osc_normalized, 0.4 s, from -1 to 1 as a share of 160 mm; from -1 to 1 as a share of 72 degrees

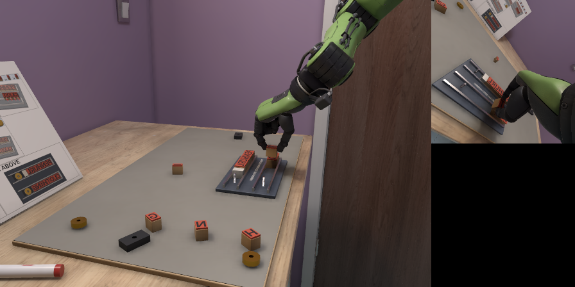R 234 -464 81, -26 -18 -95, 49 -87 3, 9, tips 15 30 124, 15 63 125, 6 45 63, -11 43 56. Base. Camera 847 27 320, -64 -71 -29, -74 67 0

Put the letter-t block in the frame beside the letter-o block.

[-0.021, -0.026, -0.135, 0.021, 0.001, -0.004, 1.00, 0.000, 0.000, 0.000, 0.000, 0.000, 0.000, 0.000, 0.000, 0.000, 0.000, 0.000, 0.000, 0.000, 0.000, 0.000]
